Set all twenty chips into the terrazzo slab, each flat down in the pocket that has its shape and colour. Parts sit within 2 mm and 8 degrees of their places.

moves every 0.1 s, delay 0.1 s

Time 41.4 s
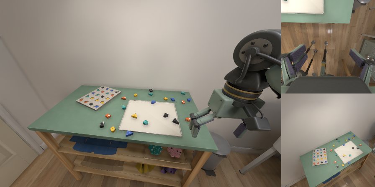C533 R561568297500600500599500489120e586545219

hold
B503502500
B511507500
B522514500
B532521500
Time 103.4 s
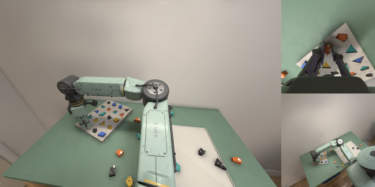C533 R428611343500600500464500593022e517552325

hold
hold
hold
R500500500500500500514
R500500500500500500507
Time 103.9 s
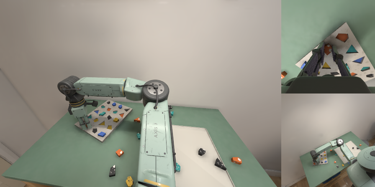C533 R428612343500600500464500593022e517552326

hold
hold
hold
hold
R500494500
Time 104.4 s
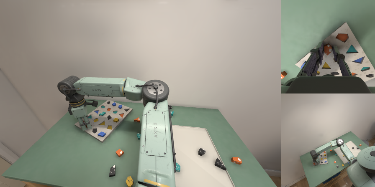C533 R428612343500600500464500593029e517552325

R501488500
R504486501500501500500
R509488503500503500506
R521491507499506501500
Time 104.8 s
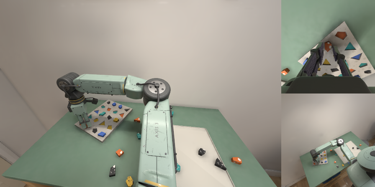C533 R430607344500600500465500594029e518550325

R533495512499508502500
R543498515499510503500
R548499517499511503500
R552500518499511502500e544504485
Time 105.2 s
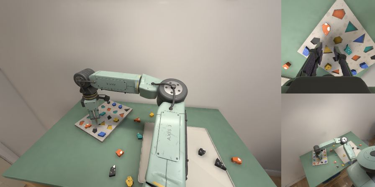C533 R445605349496600499478500598035e530549321

R553500518500512502500e543508484
R551500517500512502500e540507482
R551500518499512502500
R552500518499511503500
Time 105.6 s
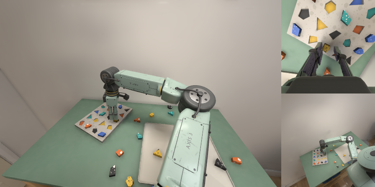C533 R468605357492600500496500600035e549552314

R552500518500511503500
R552500518501512502500
R551500518501512502500
R552500518500512502500
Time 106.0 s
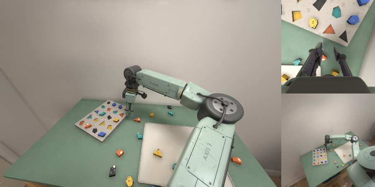C533 R491605365488599502514500599035e563554305

R551500518500511502500
R552500518501511502500
R551500518501512502500e516509485
R551500518501512502500
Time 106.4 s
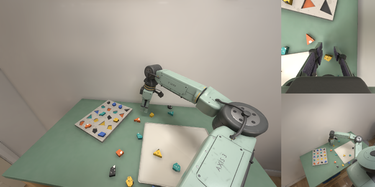C533 R513605373485599505530500595035e572556296

R552500519501512502500
R551500518502511502500
R551500518502511502500
R551502518502512502500
